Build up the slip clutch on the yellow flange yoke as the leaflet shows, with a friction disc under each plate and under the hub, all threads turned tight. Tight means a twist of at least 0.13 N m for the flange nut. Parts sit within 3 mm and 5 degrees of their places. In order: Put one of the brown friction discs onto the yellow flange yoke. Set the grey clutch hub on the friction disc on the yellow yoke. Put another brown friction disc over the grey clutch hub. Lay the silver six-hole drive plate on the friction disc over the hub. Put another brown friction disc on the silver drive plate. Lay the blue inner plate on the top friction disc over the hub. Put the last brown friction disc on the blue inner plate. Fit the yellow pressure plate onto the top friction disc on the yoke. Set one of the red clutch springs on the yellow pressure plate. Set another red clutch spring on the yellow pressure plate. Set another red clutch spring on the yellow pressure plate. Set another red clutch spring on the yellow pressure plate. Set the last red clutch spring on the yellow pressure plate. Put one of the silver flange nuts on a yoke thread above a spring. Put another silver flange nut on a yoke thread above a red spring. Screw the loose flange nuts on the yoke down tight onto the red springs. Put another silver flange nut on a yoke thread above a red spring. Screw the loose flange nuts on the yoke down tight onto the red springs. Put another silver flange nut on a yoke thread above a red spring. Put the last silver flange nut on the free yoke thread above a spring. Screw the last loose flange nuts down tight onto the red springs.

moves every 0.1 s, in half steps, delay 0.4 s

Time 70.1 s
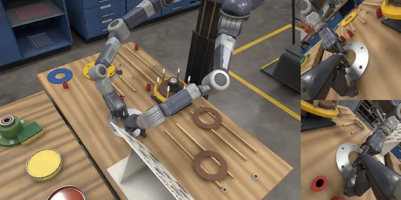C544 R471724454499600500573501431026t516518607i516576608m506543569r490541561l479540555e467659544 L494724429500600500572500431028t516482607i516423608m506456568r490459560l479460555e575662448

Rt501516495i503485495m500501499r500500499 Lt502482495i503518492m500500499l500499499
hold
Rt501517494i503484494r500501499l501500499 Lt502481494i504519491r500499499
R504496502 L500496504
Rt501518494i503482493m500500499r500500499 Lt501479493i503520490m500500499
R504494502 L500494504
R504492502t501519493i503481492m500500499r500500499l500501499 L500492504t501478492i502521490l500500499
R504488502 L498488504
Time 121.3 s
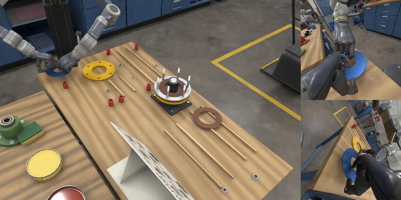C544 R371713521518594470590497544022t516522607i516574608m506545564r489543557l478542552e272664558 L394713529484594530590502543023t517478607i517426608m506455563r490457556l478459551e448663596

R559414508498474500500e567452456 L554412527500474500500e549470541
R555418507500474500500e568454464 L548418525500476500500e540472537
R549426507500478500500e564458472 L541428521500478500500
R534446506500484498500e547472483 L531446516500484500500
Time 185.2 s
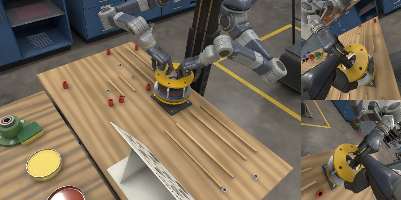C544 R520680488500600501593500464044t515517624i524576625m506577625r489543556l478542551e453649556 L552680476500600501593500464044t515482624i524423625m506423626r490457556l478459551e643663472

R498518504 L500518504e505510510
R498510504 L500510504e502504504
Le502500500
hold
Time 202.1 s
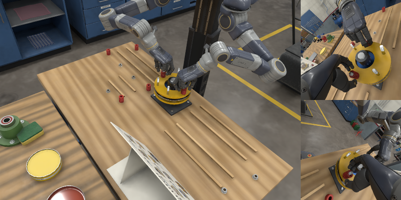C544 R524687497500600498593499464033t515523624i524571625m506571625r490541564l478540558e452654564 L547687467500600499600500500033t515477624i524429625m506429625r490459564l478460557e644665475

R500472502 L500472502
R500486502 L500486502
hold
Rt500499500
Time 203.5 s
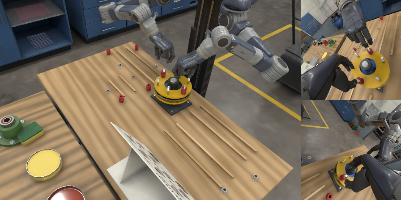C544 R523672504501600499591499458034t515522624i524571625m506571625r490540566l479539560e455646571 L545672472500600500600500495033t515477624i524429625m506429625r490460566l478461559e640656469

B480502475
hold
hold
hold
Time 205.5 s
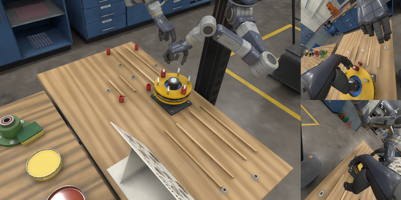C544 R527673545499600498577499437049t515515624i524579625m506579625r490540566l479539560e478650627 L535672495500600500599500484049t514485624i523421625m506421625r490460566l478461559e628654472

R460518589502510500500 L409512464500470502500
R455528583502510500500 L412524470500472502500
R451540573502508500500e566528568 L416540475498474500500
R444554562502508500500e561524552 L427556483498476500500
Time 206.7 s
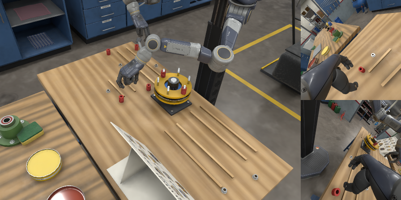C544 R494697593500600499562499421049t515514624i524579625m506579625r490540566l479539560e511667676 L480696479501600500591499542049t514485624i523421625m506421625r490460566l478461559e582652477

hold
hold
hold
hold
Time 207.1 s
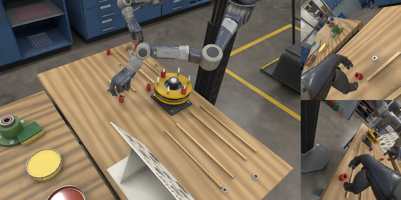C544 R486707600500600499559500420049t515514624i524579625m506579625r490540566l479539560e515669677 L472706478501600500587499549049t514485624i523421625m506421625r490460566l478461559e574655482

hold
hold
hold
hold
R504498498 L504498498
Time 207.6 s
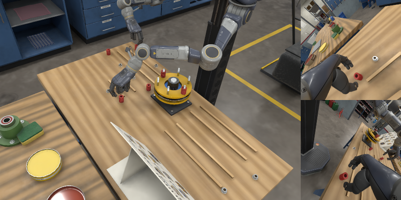C544 R486707600500600499559499419049t515514624i524579625m506579625r490540566l479539560e515669677 L472707478501600500587500550049t514485624i523421625m506421625r490460566l478461559e574655482

R504498496
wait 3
R504508500t500509501i500492500m500491500 L504508500t501491500i500508500m500507500
R504518500502500502500t500513500i500488500m500488500 L504518500t501487500i500512500m500511500
R502530500t500512500i500488500m500488500 L504528502502500502500t500488500i500512500m500511500
R502536500t500508500i500492500m500496500 L504534502t500490500i500510500m500511500
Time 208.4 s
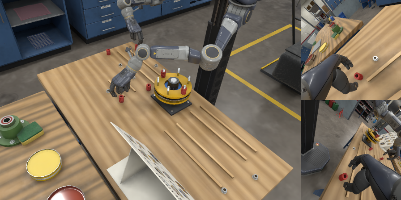C544 R486707599500600499559500419049t515514624i524579625m506579625r490540566l479539560e515669677 L472707478501600500587500550049t514485624i523421625m506421625r490460566l478461559e574655482

R502532500t501503499i500499499m500498499r500500499l500500499 L504532500t500499500i500502500m500501500l501500500
R502522500t500498500i500497500m500496500r499500500l500501500 L502522500t500501500i500501500m500501500e496502504
R502510500t500502500i500498500m500498500 L502512500t500498499i500503499m500501500
Rt501508499i499495500m500496499r500500498l500500498 L502502502t501492498i500506499m500505499r500500498l500500499
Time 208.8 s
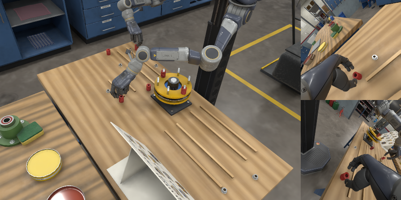C544 R486711599499600500559501419027t515526624i524568625m506568626r490540566l479539560e516671676 L472711478500600500587500550027t515474624i523432625m506431625r490460566l478461559e574657483

Rt501514496i499493498m500494497r500500497l500500497 Lt501487497i499507498m500506498r500500497l500500497
Rt501511497i499494498m500495498l501500497 Lt501487497i499507498r500500497l501500497
Ri499493498m500495498r500500497l501501497 Li499508498m499505499r500500497
Rr500500497 Lr500500497l501499498
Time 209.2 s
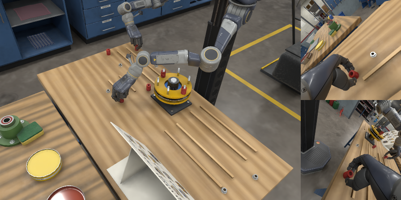C544 R486716599499600500559501419021t515527624i524564625m506564625r490540566l479539560e517673675 L472716478500600500587500550022t515472624i523436625m506435625r490460566l479461559e574659484

Rt500508498i499494499m500496499l500500498 Lt502488497r500500497l500500498
Rr500500497l500500498 Lm500505498r500500497l500500498
Rl500500498 Lr500500497l500500498
R502494500t501508498r500501497l500501498 L502494500
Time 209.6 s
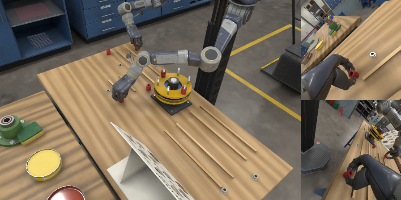C544 R486716599499600500559501419017t515531624i524563625m506563624r490540563l479540556e517673675 L472716478500600500587500550018t515470624i524437625m506438624r490460563l479461556e574659484

R502486500 L502486500r500499498l500499498
R504474500 L502472500
R504464498r500501499l500501499e482482503 L504462500
R505456486 L512456499r499499499l500499499
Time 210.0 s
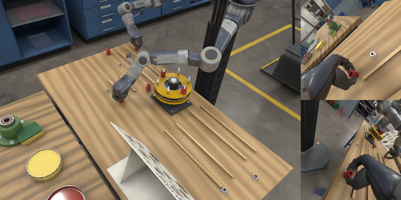C544 R486716599499600500559501419017t515530624i524563626m506563625r490540559l479540553e517673676 L472716478500600500587500550017t515470624i524437625m506438625r490460559l479461554e574659484

R508450469500502500500 L520452499
R514450443500504500500t501511497r500501499 L534452500500502500500
R519454421500504500500t502512497i499493498m500495498 L544454501r500498499l500499500
R520456411500504500500t502513496i499492497e435482450 L550456501500502500500e539488475
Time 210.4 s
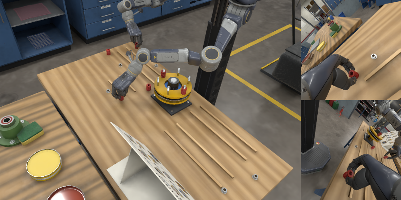C544 R486711599499600500559501419017t515530624i524563626m506563625r490541557l478541552e516671676 L472711478500600500587500550017t515470624i524437625m506438625r490459557l479460552e574657483

R520454409500506500500m500494498r499501499e432476444 L552456501500504500500e541486475
R520454409500506500500e436478438 L552458503e539488479
R520454409500506500500e438474432 L550456503
R520454411498506500500e443472427 L550456503500502498500
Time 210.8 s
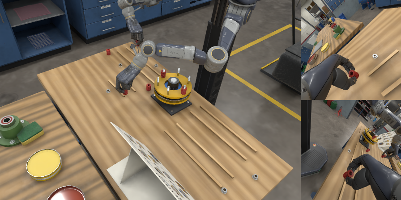C544 R488702590499600500557501418017t515530624i524563626m506563625r490542556l478542551e507668671 L477702478500600500587500549017t515470624i524437625m506438625r490458556l478459551e580655478

R520454411498506500500e449470423 L552456503500504498500
R520456411500506500500e453464417 L550456503
R520456409500506500500 L550456503502502500500
R520454409498506500500 L550456503502502500500
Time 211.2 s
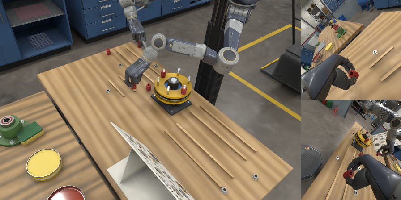C544 R492691567500600501554501416017t515531624i524562625m506563625r489543556l478542551e492662658 L490692478499600500588501548017t515470624i524437625m506438625r490457556l478458551e590652473

R520454411498506502500 L552456503500504500500
R520458411498506502500e482458411 L554458505
R522460410498506500500e490458410 L556462504500502500500
R526470408498506500500e500466410 L567470506500504498500
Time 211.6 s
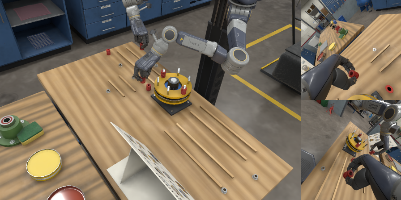C544 R496682549500600502550501414017t515531624i524562625m506563625r489543556l478542551e481655639 L499683479500600500589500546017t515470624i524437625m506438625r490457556l478458551e598650470

R532484406498506500500e508472409 L579480509500504498500
R536494405500506500500 L587490512502504500500e576510505
R538500407500506502500 L593498512502504500500e585516513
R538504409498506502500 L595498512500506500500e587520520
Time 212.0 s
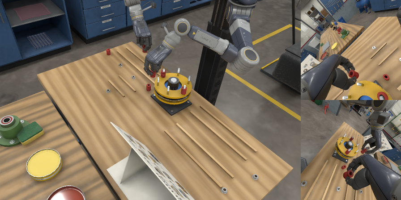C544 R500672526500600501546501411017t515531624i524562625m506563625r489543556l478542551e477646619 L512673479499600500590501544017t515470624i524437625m506438625r490457556l478458551e608648468

R538506409498506500500 L595498514e586522529
R535504414498506500500 L589500514500504498500e580518533
R531504424 L579500513500506498500t500488496i498508497
R520510445498504502500 L557504510
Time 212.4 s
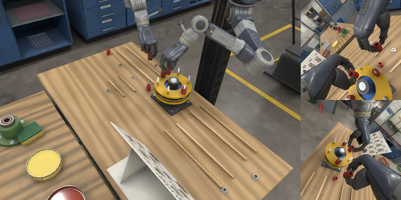C544 R508670504500600502542502409017t515531624i524562625m506563625r489543556l478542551e481640599 L531671481499600500591501541017t515470624i524437625m506438625r490457556l478458551e625650470

R512514467 L535510508
R503516488 L514516505
R498518500 L504516504
R498512504 L500508504
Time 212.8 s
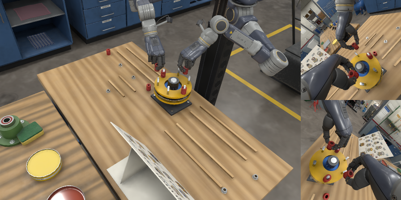C544 R516671484500600501538501408017t515531624i524562625m506563625r489543556l478542551e490637581 L551671483499600500593501537017t515470624i524437625m506438625r490457556l478458551e644655477

hold
hold
hold
L500498502
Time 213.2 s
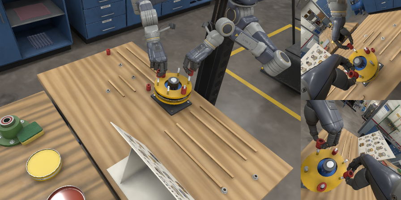C544 R517674479499600501537501407017t515531624i524562625m506563625r489543556l478542551e493638577 L555674484500600500593500537017t514470624i524437625m506438625r490457556l478458551e649659482

R500498506 L498500502
R499498508 L498500504
hold
hold
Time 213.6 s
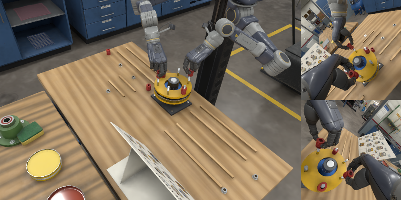C544 R518675479499600501537501407017t515531624i524562625m506563625r489543556l478542551e493638577 L556675484500600500593500537017t514470624i524437625m506438625r490457556l478458551e649659482

hold
R498500504498500498500 L498502506
R496504506 L497506508498500500500
R496510506498500500500 L496512506
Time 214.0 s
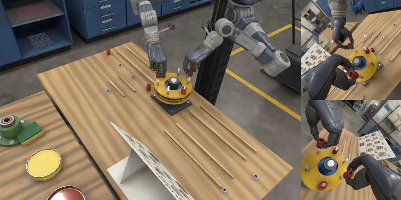C544 R517675480499600500537501407017t515531624i524562625m506563625r489543556l478542551e492638578 L555675484500600500593500537017t514470624i524437625m506438625r490457556l478458551e649659482

R500516504 L498518504
R502520504 L502520502
R500524504 L502522504
R500530504e502512500 L500530504
R500538504e502514502 L500536504
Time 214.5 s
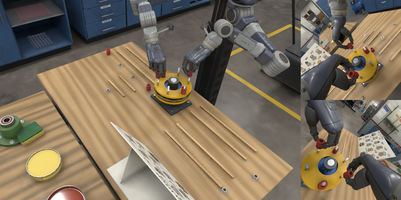C544 R517676480500600499537500407017t515531624i524562625m506563625r489543556l478542551e492640579 L555677485500600499593500537017t514470624i524437625m506438625r490457556l478458551e648660482

R500534504 L500534504
R500526504 L500526504
R500514504 L500514502
hold
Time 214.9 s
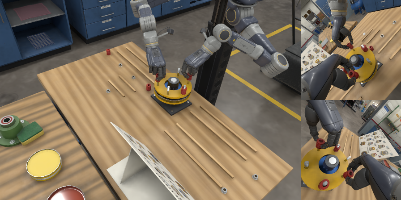C544 R517682480499600499537500407017t515531624i524562625m506563625r489543556l478542551e492643579 L555682485500600499593500537017t514470624i524437625m506438625r490457556l478458551e650664485

L500498504
hold
Rt501510498i499494499m500495499 Lt501491498i499506499m501503499
R500498504t500503499i499498499m500498499 Lt500497499i500502499m500501499
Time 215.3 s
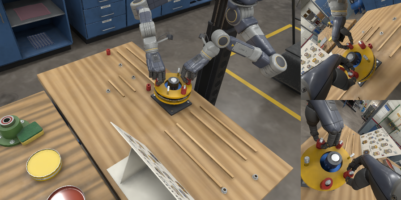C544 R517688480499600499537500407017t515531624i524562625m506563625r489543556l478542551e492645580 L555689485500600499593500537017t514470624i524438625m506438625r490457556l478458551e651668489

Rt500499500i500501500m500501500 Lt500501500i500499500m500499500
Rt500498500i500502500m500502500 Lt500502500i500498500m499498500
Rt500497500i500503500m500503500 Lt500503500i500497500m500497500
Rt500496500i500504500m500504500 Lt500504500i500496500m500496500
Rt500495500i500506500m500506500r500498504l501498503 Lt501504500i500494500m500494500r500502504l501502503
Rt500496500r500499504l500499503 Lt501503500m500495500r500501503l500501503
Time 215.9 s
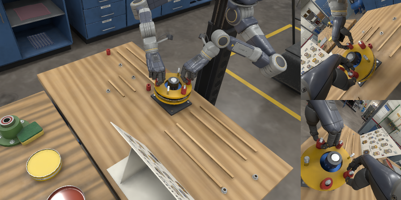C544 R517688480499600499537499407019t515530624i524564625m506564625r489543556l478542551e492646580 L555688485500600499593500537019t514471624i524437625m506437625r490457556l478458551e651668489

Ri499503500r500498507l501498505 Lr500502506l500501504
Rr500500504l500499503 Lm501498500r500500504
Rr500500503l500500503 Lr500500504
R500490502r500500502l500500502 L500488502r500500502l501502503e499488490
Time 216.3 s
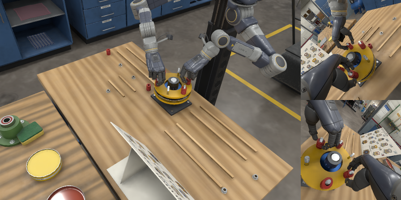C544 R517688480499600499537500407028t515525624i524569625m506569625r490542557l478541552e492646580 L555688485500600499593500537028t514475624i524432625m506433625r490458557l478459552e651668489

R500476502r500500502 L500476502r500500502
R500460504r500500502l501500501 L502462504r500500502l501501503
R500448504l501500501 L502448504
R500440504r500499501 L500440504r500501501
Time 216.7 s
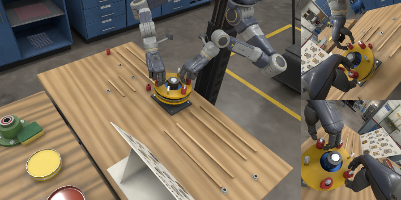C544 R517688480499600499537500407033t515523624i524571625m506571625r490541563l478540557e492645580 L555688485500600499593500537033t515477624i524429625m506429625r490459563l478460556e651668489

R502442502 L500444502
R502456502e500470494 L500456502
R500472504 L500472504
R498486504 L500486504
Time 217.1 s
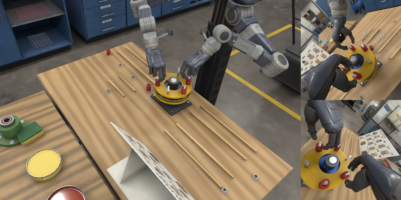C544 R516681480499600499537499407033t515523624i523571625m506571625r490541565l478540559e492642579 L555681485500600499593500537033t515477624i524429625m507429625r490459565l479461559e649663485

R500494504
L500498502
hold
hold
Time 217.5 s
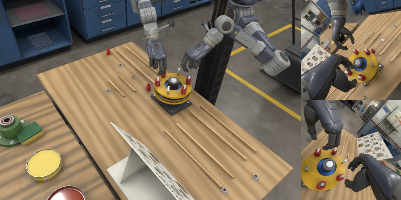C544 R517671480499600499537499407033t515523624i523572625m506571625r490540566l479540559e492636578 L555671485500600499593500537033t515477624i524429625m507429625r490460566l479461559e647657480

R493500512t500495501i500504500m500505500 L500494496500498500500
R482504525t500491501i500508500m500508500 L497490488500496500500e498488494
R463508544t500492500 L493482478500490500500e491478487
R448510563 L490474469500486500500e485474483
R439514576 L490472465500486500500
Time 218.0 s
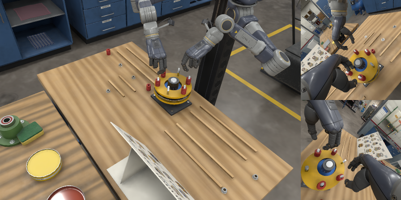C544 R517671480499600499537500407033t515523624i523572625m506571625r490540566l479540559e492636578 L555671485500600499593500537033t515477624i524429625m507429625r490460566l479461559e646656479

R437518582500498500500 L492476468500488500500
R439524584 L495484480500490500500
R441528584500498500500e479528580 L497490492
R443530586e483522579 L500496498
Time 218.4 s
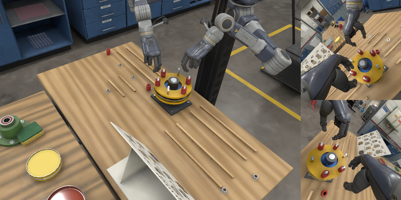C544 R509672489499600499537499407049t515515624i523579625m506579625r490540566l479540559e486639587 L553667479500600500590500543033t515477624i524429625m507429625r490460566l479461559e645652477

R443530586502498500500 L502498500
R445530586
R443530584500498500500 L500498502500498500500
R443530584e506524570 L500498502
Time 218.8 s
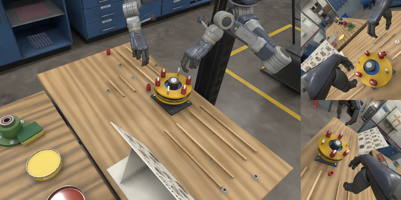C544 R495678507499600499538499408050t515514624i523579625m506579625r490540566l479540559e480646605 L552663474500600500587500550033t515477624i524429625m507429625r490460566l479461559e643649475

R443530586500498500500e508518566
R445532586e512518561 L500498500
R445532584502498500500
R443530584
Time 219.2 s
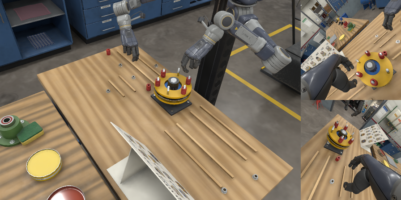C544 R482685525499600499539499408050t515514624i523579625m506579625r490540566l479540559e479653623 L552663473500600500587500550033t515477624i524429625m507429625r490460566l479461559e643649475

R443530584500498500500 L502498500
R445530584e515508541
R445530584e512502537
R443530584502498500500e512502529
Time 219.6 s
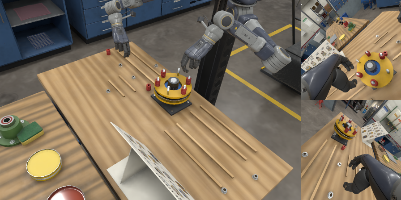C544 R470692544499600499541499409050t515514624i523579625m506579625r490540566l479540559e482657638 L552663473500600500587500550033t515477624i524429625m507429625r490460566l479461559e642649475

R445532584e509502521 L502498500500498500500
R449528577e507500518
R454524569500498502500e503498512 L500498500
R467518550e500496506
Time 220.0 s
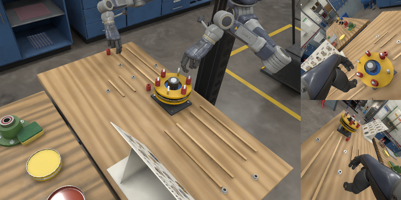C544 R457699562499600499541499409050t515514624i523579625m506579625r490540566l479540559e486660648 L552663473500600500587500550033t515477624i524429625m507429625r490460566l479461559e642649475

R482510531
R493504514
hold
R502498500
